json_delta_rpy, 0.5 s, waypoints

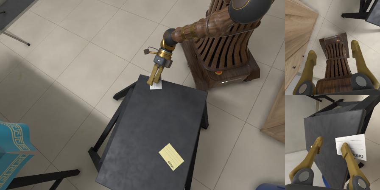R 327 -535 40, 55 -55 -63, -44 45 -78, 54. L 429 -47 285, 0 0 -100, 0 -100 0, 100. Camera 670 -559 698, -39 -6 -92, 18 97 -14

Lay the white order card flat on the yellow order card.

{"right": {"position": {"x": -64.8, "y": 57.1, "z": 2.5}, "rotation": {"roll": -14.1, "pitch": -14.0, "yaw": 4.2}}, "left": {"position": {"x": 0.0, "y": 0.1, "z": 0.2}, "rotation": {"roll": 0.0, "pitch": -0.1, "yaw": 0.0}}}
